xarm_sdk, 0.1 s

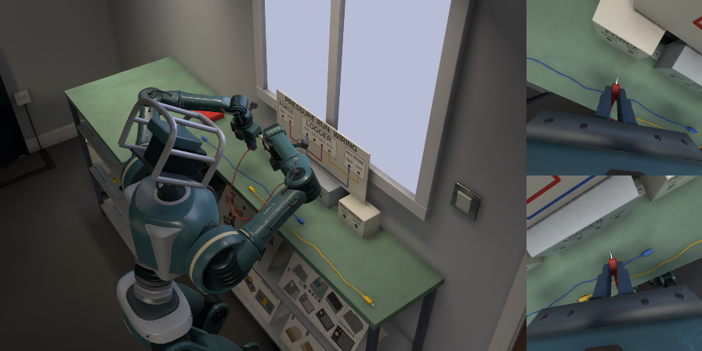R 497 90 126, 25 -7 -97, -24 -97 1, 12. L 495 332 127, 24 6 -97, 26 -97 0, 12. Base. Camera -382 -1109 1371, 42 65 -64, 83 -56 -3
right.set_servo_cartesian([497.0, 90.4, 126.0, 179.3, -15.1, -13.9])
right.set_gripper_position(91)
left.set_servo_cartesian([495.1, 331.7, 127.4, 179.8, -14.6, 14.9])
left.set_gripper_position(91)
base.move(0.0, 0.0, 0.0)

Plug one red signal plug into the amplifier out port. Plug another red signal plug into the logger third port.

right.set_servo_cartesian([515.1, 99.7, 85.2, 179.6, -15.3, -4.6])
right.set_gripper_position(0)
left.set_servo_cartesian([513.6, 318.6, 86.6, 179.4, -15.0, 5.4])
left.set_gripper_position(2)
base.move(-0.2, 0.0, 0.0)
